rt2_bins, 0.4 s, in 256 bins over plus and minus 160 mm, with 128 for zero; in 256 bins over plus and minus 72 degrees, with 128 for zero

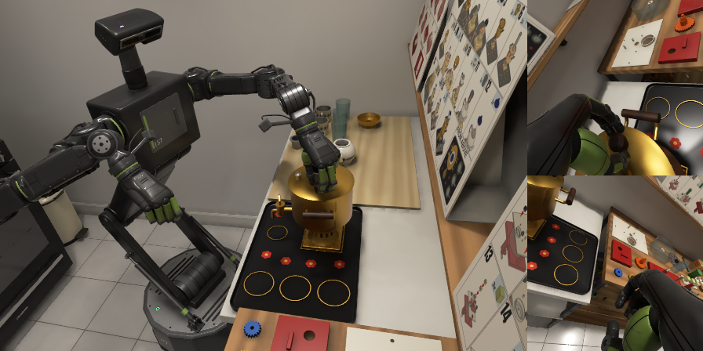R 392 -300 256, 0 0 -100, 100 0 0, 8, tips 17 31 106, 18 64 108, 7 43 74, -10 41 66, -22 39 60. L 646 -15 247, -2 1 -100, -91 41 2, 26, tips 16 -26 125, 24 -66 126, 6 -68 126, -9 -41 58, -22 -40 53. Base. Camera 1024 -708 827, -51 65 -56, 83 55 -12

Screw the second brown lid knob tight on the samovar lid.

0 128 128 128 128 128 128 235 128 128 128 128 128 128 128 128 128 128 128 128 128 128 128 129 128 128 128 127 203 166 128 129 128 128 127 128 128 128 128 128 128 131 128 130 132 128 128 128
